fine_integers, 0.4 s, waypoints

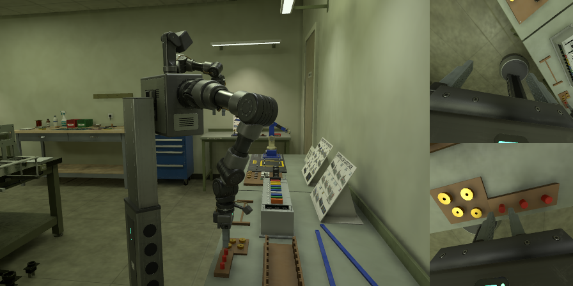R 43 -506 65, 0 0 -100, -62 -78 0, 28. L 522 361 477, 0 0 -100, 0 -100 0, 110. Base. Camera -549 -1491 605, 48 86 -15, 87 -49 -2
4287,-50640,6537,-29605,10378,-22,2813,52198,36073,47704,-31413,-13,30,11000,0,0,0

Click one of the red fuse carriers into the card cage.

3989,-50589,3179,-29628,10385,-46,2813,52030,36129,47777,-31416,-19,2,11000,3,-12,0
